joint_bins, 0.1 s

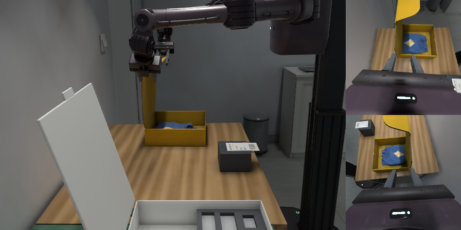R joints 96 32 -115 41 -63 61 19, 649 -228 313, 0 69 -73, 100 3 3, 38. L joints 88 43 -90 52 -72 43 14, 632 243 319, 9 -71 -70, -99 -3 -10, 41. Torso joints 841. Base. Camera 381 1472 554, 12 -95 -29, -99 -12 -3

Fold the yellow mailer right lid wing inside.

124 118 121 114 137 138 133 80 130 110 109 103 129 147 124 88 128 128 128 128
